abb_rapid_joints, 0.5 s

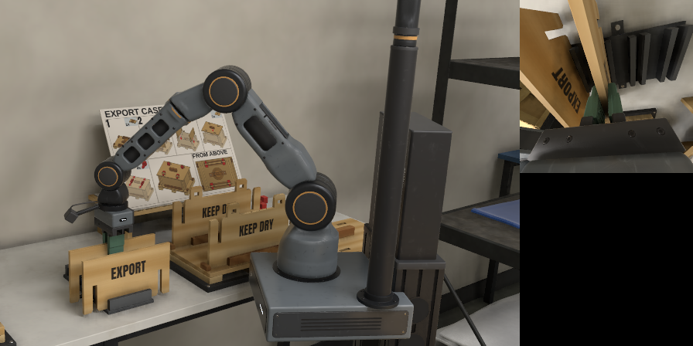R joints 15 33 102 0 45 -46, 508 -122 122, 0 0 -100, 52 -86 0, 10. Torso joints 519. Base. Camera 404 1455 748, -15 -95 -26, -99 14 5
MoveAbsJ [15.3,33.4,102.0,0.1,44.6,-46.5], vmax, fine, tool0;
g_MoveTo 9.9;
Set_torso [519.0];
Set_base [0.0,0.0,0.0];

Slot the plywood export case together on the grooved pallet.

MoveAbsJ [15.3,31.7,101.8,0.1,46.6,-46.5], vmax, fine, tool0;
g_MoveTo 0.1;
Set_base [0.2,0.0,0.0];
